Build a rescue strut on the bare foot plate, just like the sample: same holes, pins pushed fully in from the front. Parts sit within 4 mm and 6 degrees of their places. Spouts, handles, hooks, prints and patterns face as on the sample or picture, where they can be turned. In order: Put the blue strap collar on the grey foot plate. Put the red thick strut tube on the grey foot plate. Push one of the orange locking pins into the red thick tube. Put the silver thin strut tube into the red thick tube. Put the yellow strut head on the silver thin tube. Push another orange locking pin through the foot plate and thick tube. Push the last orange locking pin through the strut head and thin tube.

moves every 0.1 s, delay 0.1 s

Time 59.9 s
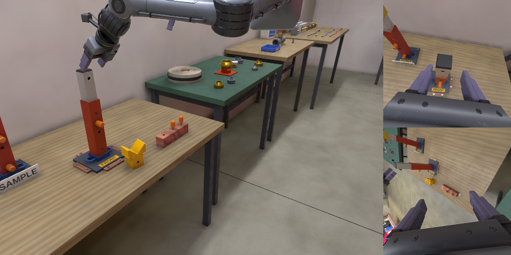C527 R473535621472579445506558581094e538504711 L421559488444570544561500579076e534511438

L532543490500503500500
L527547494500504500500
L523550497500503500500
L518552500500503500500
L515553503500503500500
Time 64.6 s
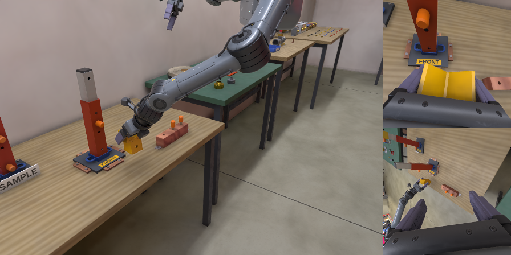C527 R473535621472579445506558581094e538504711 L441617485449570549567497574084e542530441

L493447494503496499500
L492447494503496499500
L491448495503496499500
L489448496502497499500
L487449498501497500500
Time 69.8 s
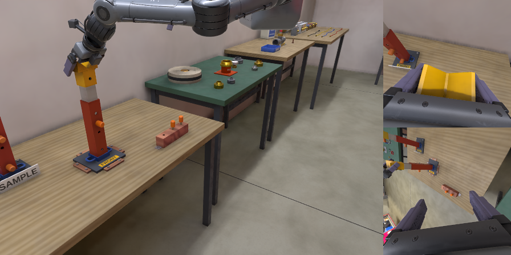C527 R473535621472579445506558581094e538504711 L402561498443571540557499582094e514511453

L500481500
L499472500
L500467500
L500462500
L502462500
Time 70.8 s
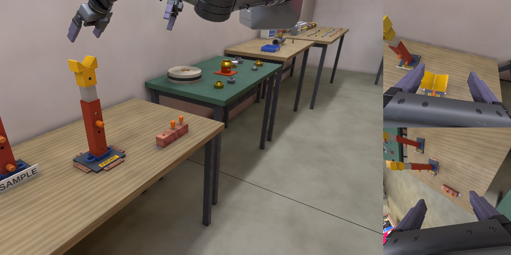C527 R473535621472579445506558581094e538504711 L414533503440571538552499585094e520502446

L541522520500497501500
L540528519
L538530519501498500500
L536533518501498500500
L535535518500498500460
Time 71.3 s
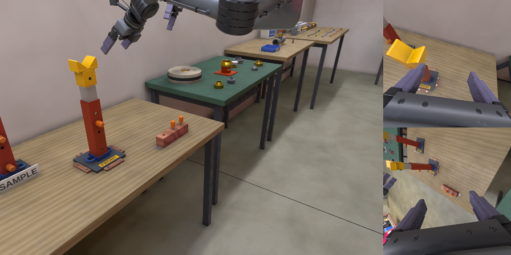C527 R473535621472579445506558581094e538504711 L435548513437570535548499588094e532510439

L534537518500499500460
L532538518500499500460
L531538517500499500460
L531539517500499501465
L530540516e513515499
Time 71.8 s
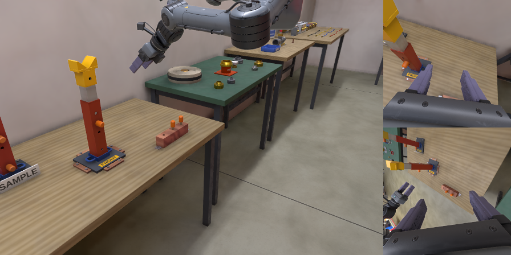C527 R473535621472579445506558581094e538504711 L453569523436569533546500589048e540518437

L529541516501499500500e512516500
L527541516e511519503
L527542516500499501500
L526543515500499501500
L525544515500499500500
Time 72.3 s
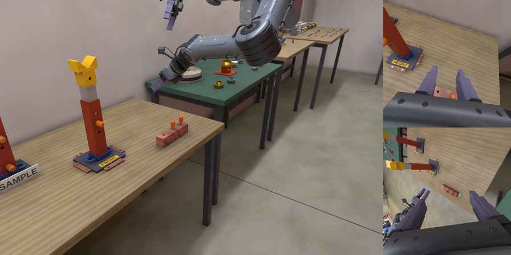C527 R473535621472579445506558581094e538504711 L468593532435569532544500590042e547530439

L523544514500499501500
L520545513500498501500
L517545511
L512542509501499501500
L506533504
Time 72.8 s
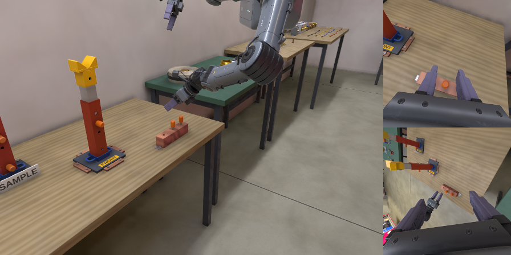C527 R473535622472579445506558581094e538504711 L479617538434568531542500591042e551544447

L502523501
L500511500
hold
hold
hold
L499507499
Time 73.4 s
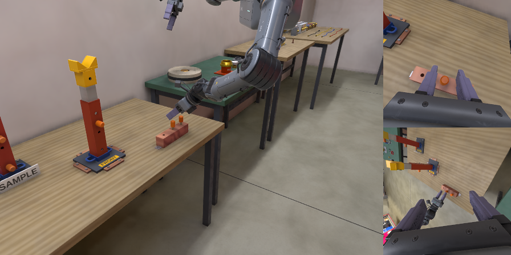C527 R473535621472579445506558581094e538504711 L479624539434568531542500591042e551547449

L499515499499500500500
L500519500
L500519500500500500460
L500515500500500500460
L500509500500500500460e497502503
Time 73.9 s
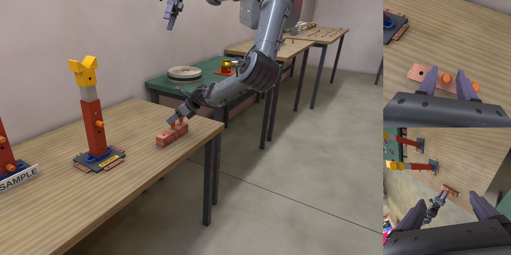C527 R473535622472579445506558581094e538504711 L479632538434568530542500591042e551551452

L500504500
hold
L501500500500500500470
hold
hold
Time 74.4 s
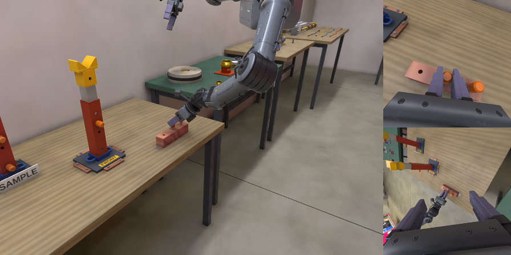C527 R473535621472579445506558581094e538504711 L479633539433568530542500591020e550551453

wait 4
L501501500
hold
hold
L501491499
L501481499
L501471499
L500466499501499500500
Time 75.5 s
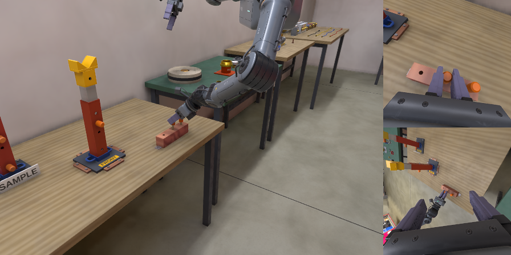C527 R472535622472579445506558581094e538504711 L479628539434568530542500591020e551548450

L500467498504497498500
L499471496507494496500
L497480495510490495500
L496489494512488494500
L496494492512488494500
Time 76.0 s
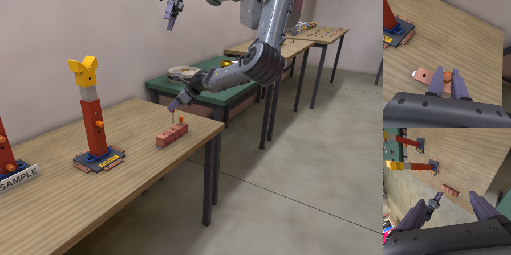C527 R473535621472579445506558581094e538504711 L479613537434569531530487594020e552542444

L496495489512487494500
L495497488512487494500
L494499487512487494500
L493501486512487494500
L493502484512487493500
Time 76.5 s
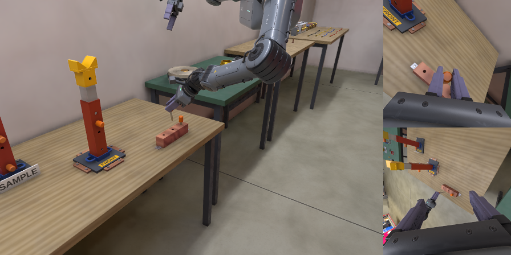C527 R473535621472579445506558581094e538504711 L476612530435569531504463593020e555539441

L493503483512487494500
L492505482511486494500
L491506482511486494500
L489507481512486494500
L489508480511486495500
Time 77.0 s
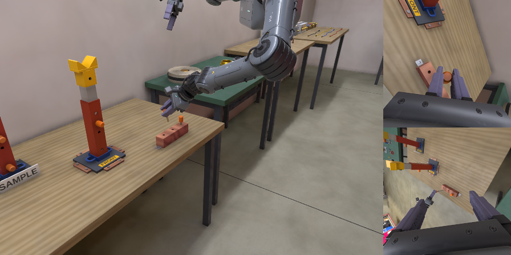C527 R473535622472579445506558581094e538504711 L471614521435570529476444579020e557537439

L489508479511486495500
L489509479511486495500
L487510478511486495500
L487512478511486495500
L486512478511485496500
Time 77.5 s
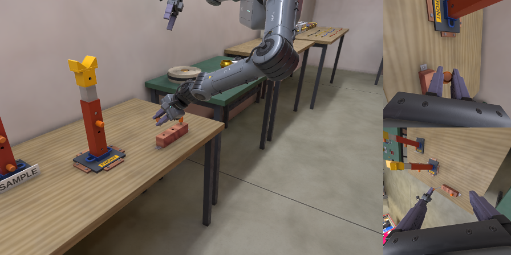C527 R473535621472579445506558581094e538504711 L465620509434570527451433556020e558537439

L486512478511485496500
L485512478511485496500e497502502
L485512477511485497500
L484512477511485497500
L485513479511486497500
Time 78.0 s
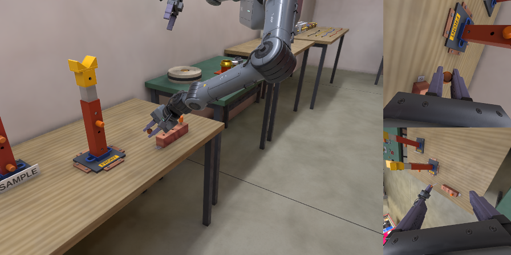C527 R472535621472579445506558581094e538504711 L457627496432570523435428524020e557540441

L484512480511485498500
L484512480511485498500
L484513481511485498500
L484512481511485498500
L485511483511486498500
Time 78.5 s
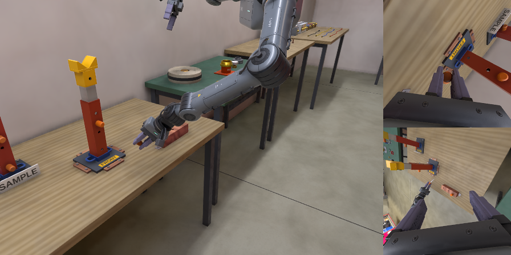C527 R473535621472579445506558581094e538504711 L448634485429568518430430489020e555546446

L485510484511486499500
L485509486511485499500
L486509488512485499500
L486507489512486500500
L488506491512486500500
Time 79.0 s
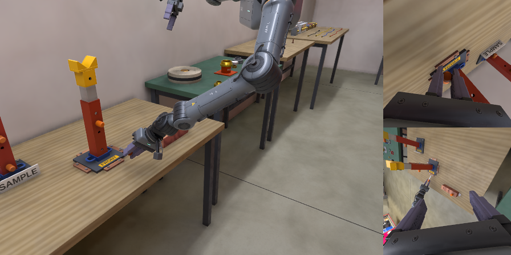C527 R473535621472579445506558581094e538504711 L440639477426566513436438455020e552552453

L489505493512486500500
L490504496511487500500
L489503499510490500500
L487501504506494500500
L486500507
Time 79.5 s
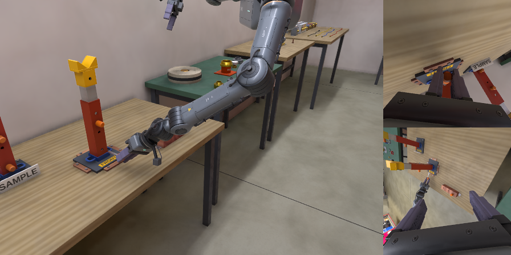C527 R473535621472579445506558581094e538504711 L434642475424564509449450430020e549556459

L491500506
L497500502
hold
hold
L497499502501501502500
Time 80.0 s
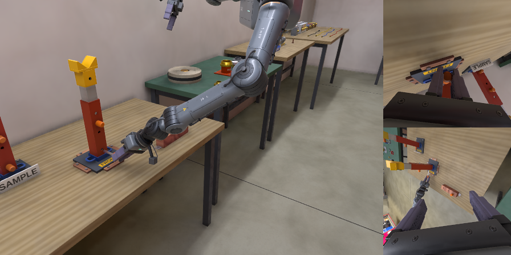C527 R473535621472579445506558581094e538504711 L430642477424564509450450429020e547557461

L495499504501501503500
L493500506
L491500507
L489500508
L488500509
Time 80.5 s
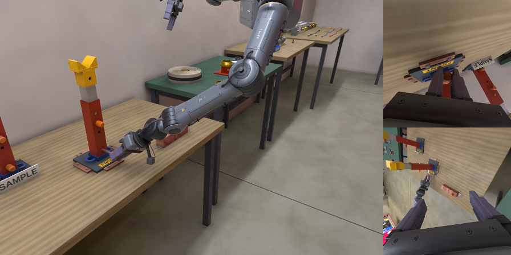C527 R473535621472579445506558581094e538504711 L427642479422562510451449429020e544558464

L484499511
L482499513
L482499514
L482499514
L483499513
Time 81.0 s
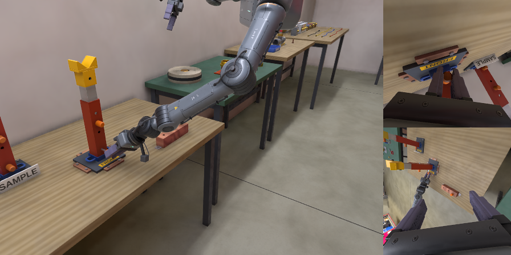C527 R473536621472579445506558581094e538504711 L420642484422562510451449429020e537558471

L485499512
L487499510
L489499509
L492499507
hold
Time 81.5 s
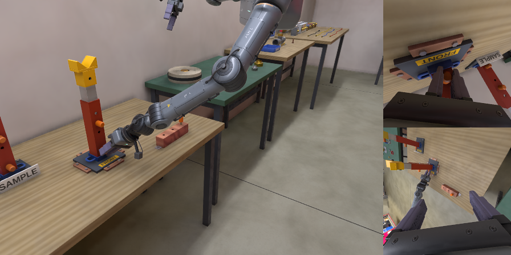C527 R473536621472579445506558581094e538504711 L415642487422562510451449429020e533558475

hold
L497499503
L500499501501501501516
hold
hold
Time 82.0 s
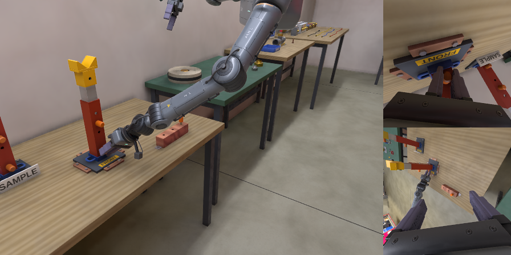C527 R473535622472579445506558581094e538504711 L415642487422561511451449429020e533558474

hold
hold
hold
hold
hold
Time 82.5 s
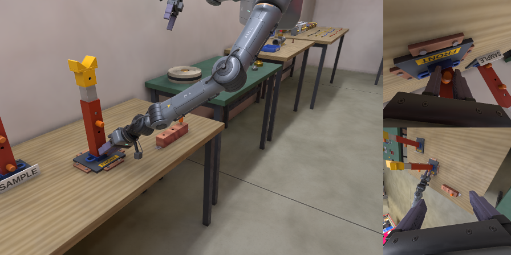C527 R473535622472579445506558581094e538504711 L415641488422561511451450429036e533558474

hold
hold
hold
hold
L507500495
L515500490500500499500
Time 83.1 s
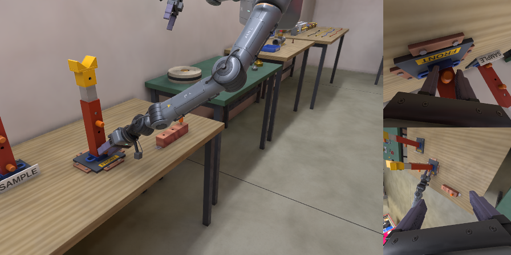C527 R473535622472579445506558581094e538504711 L415641488422561511451450429036e534558473

L521500488500501498500
L522499493502502497500
L526496505504504494500
L530492518506506491500e516491476
L534489527506507490500
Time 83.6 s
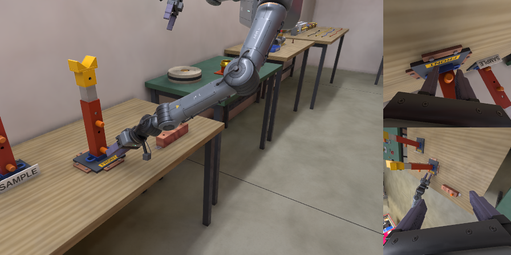C527 R473535621472579445506558581094e538504711 L428640486427566517444456430036e545556462

L537488533506507490506
L538487537506507491500
L537486538505506492500
L535486538504506493500
L535486538504506494500
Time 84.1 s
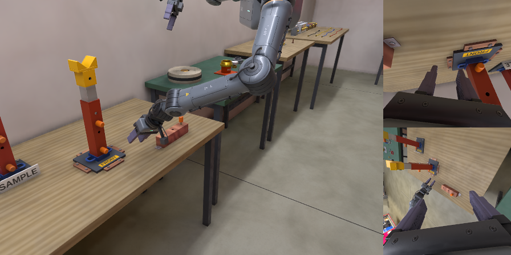C527 R473535621472579445506558581094e538504711 L448633505442575532430474434042e554553454

L535486538503506494500
L535487539503505494500
L534487539503505494500
L534488539503506495500
L533488539502507495500
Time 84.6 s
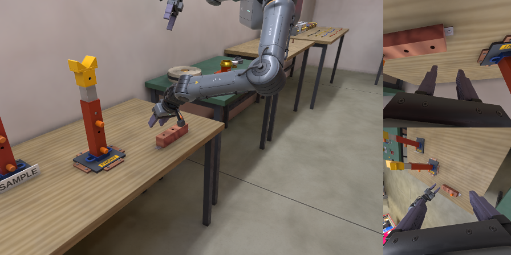C527 R473535622472579445506558581094e538504711 L467625526454579541421485440042e558553452

L533488540502507495500e497503503
L533489540502507494500
L533492539502508494500
L528496534501509494500
L522502526501509494500
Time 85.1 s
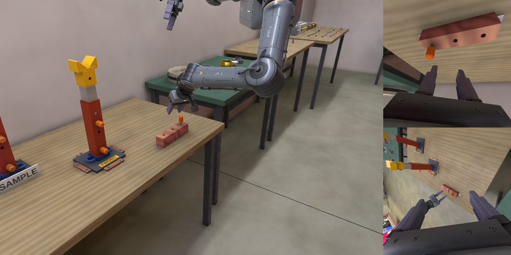C527 R473535621472579445506558581094e538504711 L485620548468581549413496451042e556556456

L512509514
L504514504
L501510500
hold
hold
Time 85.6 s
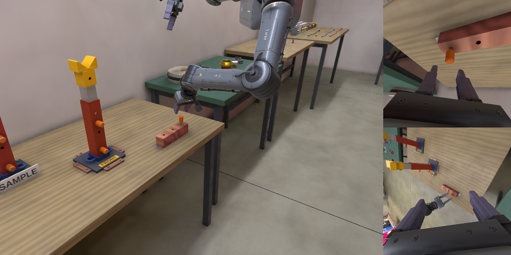C527 R473535621472579445506558581094e538504711 L490624553475582552410500457042e555558459

hold
L500508499
L499516499500501499500
L500519500
L499518501500500500460
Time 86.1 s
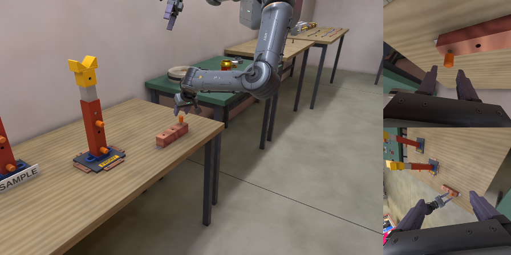C527 R473535621472579445506558581094e538504711 L489629553476582552409500458042e555559460

L500515500500500500460
L500510500500500500460
hold
L500501500500500500468
hold
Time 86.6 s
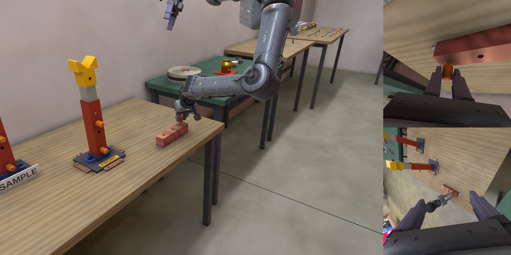C527 R473535621472579445506558581094e538504711 L489634553476582552409501458021e556560462

hold
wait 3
R496498494498500500460 L500490500
R491497486495500500460 L500480500
R482500474492500500460 L500470499
R475504464490501500460 L499466499499500500500
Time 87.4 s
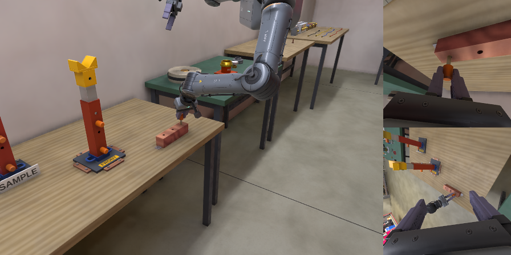C527 R470535617472576441506562578083e533508709 L489629553476582552409500457020e555558459

R472507458491501500460 L498472497498503503500
R470508456492501500460 L497480495496506506500
R470509456492501500460 L496487493494509508500
R470510456493502500468 L494490491492512510500
R470510457494502500500 L493491489492513511500
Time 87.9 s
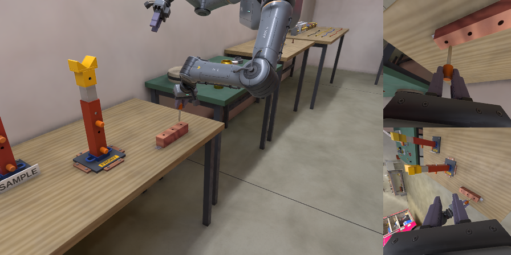C527 R454539594472566430508574567011e515521693 L488616550473583548406488468020e552554456

R470510456494502500500 L492491487492513511500
R470510456494503501500 L491489485492512511500
R470509457495503501500 L490489483492512511500
R470509457495503500500 L489488481492513511500
R469509456495503500500 L488487480492513511500
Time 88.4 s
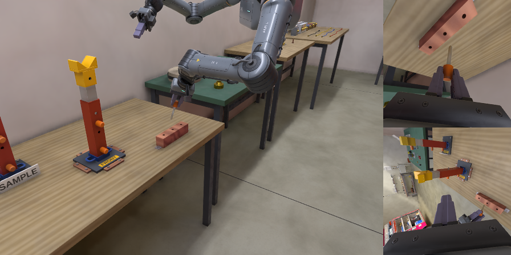C527 R438544570469558425510581558000e503529673 L483611542466584542406465495020e550548450

R470509456495504500500 L487487479491512512500
R470508457495504500500 L486486478491512512500
R470508457495505501500 L486486477492513511500
R469508456494505501500 L484485475492513511500
R470508456494506500500 L485485474492513511500
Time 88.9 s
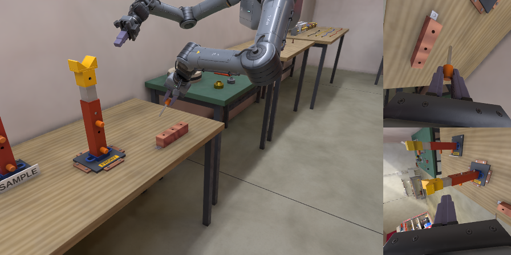C527 R421549545464551422514586549000e495531650 L476603530458582538418447524020e551539443

R470507456494507500500 L485485474492513511500
R471506456494508501500 L484484474492513511500
R472506456494509501500 L483484474492512511500
R476506459494509501500 L482484473492512511500
R482505464494509502500 L483484473492513511500
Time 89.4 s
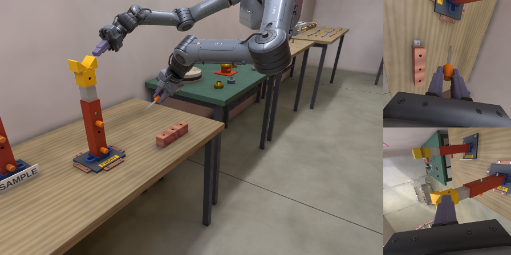C527 R406553520453542422520591537000e492530624 L467595515450579536440438551020e554529436

R491506470496506501500 L483484473492513511500
R498507475 L483484473492513511500
R500506481 L482484474492513511500
R500505485 L482484474492513511500
R500503492 L483484475492513511500
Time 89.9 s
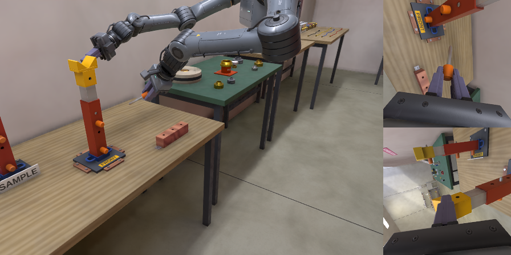C527 R403557506448538424522592531000e494527610 L457586500444574538469439572020e557520431

L483485476492513511500
L483486478492513511500
L483486478492513511500
L484486479492513511500
L485487481492513511500
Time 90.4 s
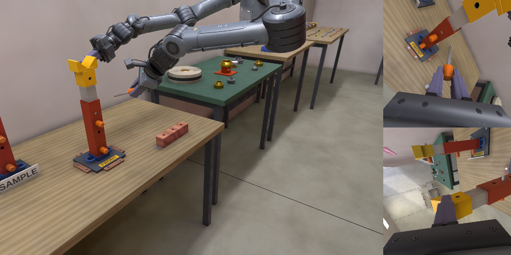C527 R403557504448538424522593531000e494527609 L448578487439568542501448585020e558516430

L485488483493513511500
L485489484493513511500
L486490486492513511500
L488491489492513511500
L489493492493513511500
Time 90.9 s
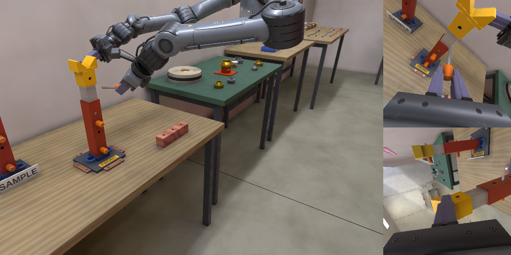C527 R403557504448538424522593531000e494527609 L440572479437561548533465588020e556515430

L489494494493513510500
L489495496493512509500
L488495499495509508500
L487497505497505505500
L487500508
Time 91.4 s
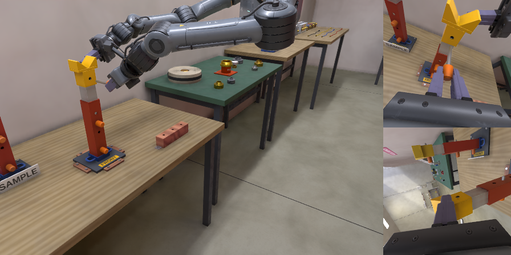C527 R403557504448538424522593531000e494527609 L434569477438557554555482582020e550517432

L491500507
L497500502500500500500
hold
hold
L495499502
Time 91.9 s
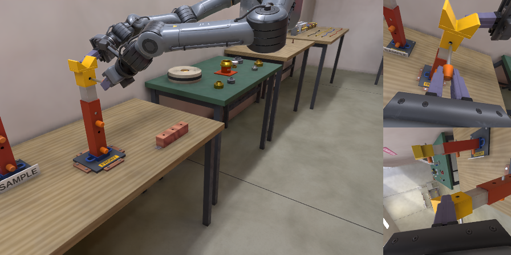C527 R403557504448538424522593531000e494527609 L431569479438557554556483581020e548518433

L491499505
R500499499 L490499506500500499500
R501500499 L490499506
R502500499 L489499507
L486500510
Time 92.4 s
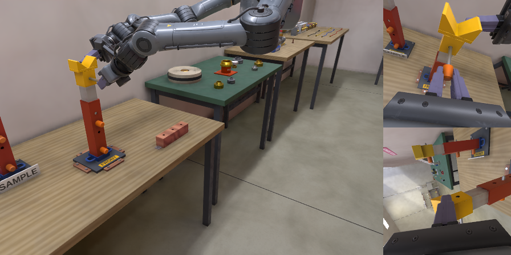C527 R403557504447538424522592531000e494527610 L426568481439557555556482581020e543519436

L484500512
L483500512
L484500512
L484500512
L485500511
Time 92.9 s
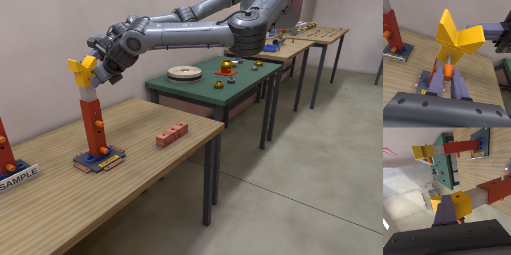C527 R403557504447538424522593531000e494528610 L419568486439557554556482581020e535521441

L486500510
L488500510
L490500508
hold
L495500505
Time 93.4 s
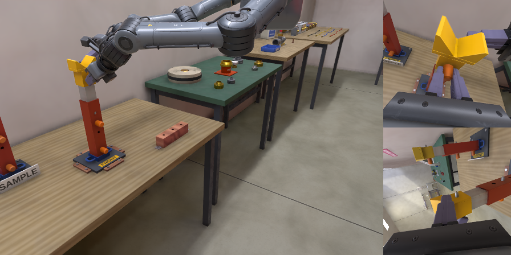C527 R402557505447538425522592531000e494528610 L414568489439558555556482581020e531522443

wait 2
R503499496 L498500503
R501499497 L500500501
L502500500
R501500499 L504500498
hold
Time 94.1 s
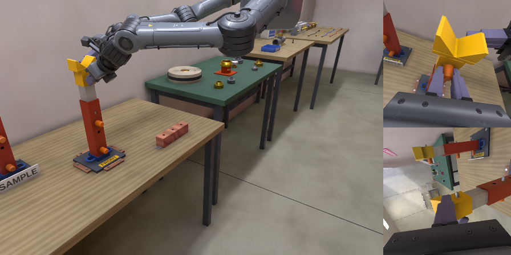C527 R402557505447538424522593531000e494527609 L415568489439557555556482581020e532522443

hold
hold
hold
hold
L500500500500500501516
hold
